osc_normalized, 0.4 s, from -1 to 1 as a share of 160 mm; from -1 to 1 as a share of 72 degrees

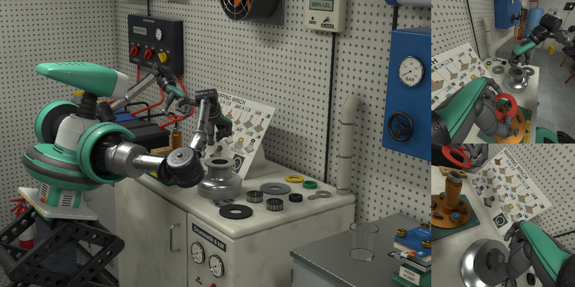R 499 -227 984, 0 -1 -100, 86 50 0, 17, tips 17 24 106, 17 70 107, 6 43 74, -10 40 66, -22 39 59. L 485 21 1037, -47 -37 -80, -64 77 1, 35, tips 16 -14 112, 15 -84 118, 7 -45 64, -10 -43 57, -22 -42 52. Base. Camera -666 -1875 1595, 55 78 -29, 82 -58 0

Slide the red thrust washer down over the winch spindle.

[0.000, 0.000, 0.000, 0.000, 0.000, 0.000, 0.64, 0.000, 0.000, 0.000, 0.000, 0.000, 0.000, 0.000, 0.000, 0.000, 0.000, 0.000, 0.000, 0.000, 0.000, 0.000, -0.074, -0.138, -0.079, 0.003, -0.008, -0.001, 0.58, 0.000, 0.000, 0.000, 0.000, 0.000, 0.000, 0.000, 0.000, 0.000, 0.000, 0.000, 0.000, 0.000, 0.000, 0.000, 0.000, 0.000, 0.000]
